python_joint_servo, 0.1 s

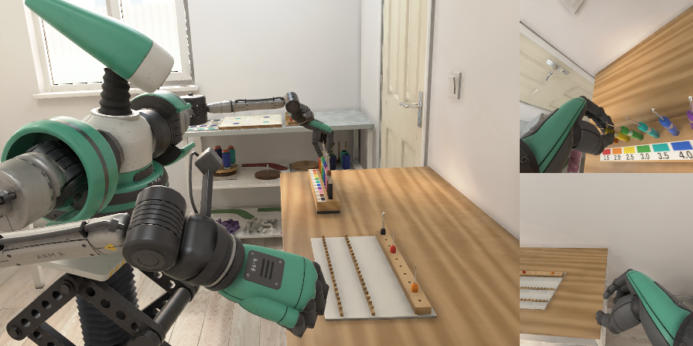R joints -32 87 51 98 118 -57 13, 512 -389 210, 1 60 -80, 100 -3 -1, 13, tips 15 27 124, 15 67 126, 6 44 74, -10 41 66, -21 39 60. L joints 101 102 -90 86 72 -54 20, 428 696 126, -2 11 -99, -85 -53 -5, 3, tips 14 -37 124, 23 -54 125, 5 -56 125, -11 -43 56, -22 -42 51. Torso joints 201. Base. Camera 603 -880 522, -24 93 -28, 97 24 -5
right.servo_j([-0.566, 1.515, 0.896, 1.706, 2.051, -0.993, 0.236])
right.gripper.move(0.013)
right.move_thumb(0.015, 0.027, 0.124)
right.move_index(0.015, 0.067, 0.126)
right.move_middle(0.006, 0.044, 0.074)
right.move_ring(-0.010, 0.041, 0.066)
right.move_little(-0.021, 0.039, 0.060)
left.servo_j([1.756, 1.783, -1.574, 1.502, 1.250, -0.944, 0.349])
left.gripper.move(0.003)
left.move_thumb(0.014, -0.037, 0.124)
left.move_index(0.023, -0.054, 0.125)
left.move_middle(0.005, -0.056, 0.125)
left.move_ring(-0.011, -0.043, 0.056)
left.move_little(-0.022, -0.042, 0.051)
torso.move(0.201)
base.move(0.000, 0.000, 0.000)

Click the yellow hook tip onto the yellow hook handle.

right.servo_j([-0.566, 1.517, 0.897, 1.708, 2.049, -0.992, 0.239])
right.move_index(0.015, 0.066, 0.125)
left.servo_j([1.759, 1.759, -1.574, 1.438, 1.331, -0.964, 0.291])
left.gripper.move(0.000)
left.move_thumb(0.015, -0.053, 0.118)
left.move_index(0.021, -0.046, 0.121)
left.move_middle(0.005, -0.046, 0.121)
left.move_ring(-0.011, -0.044, 0.055)
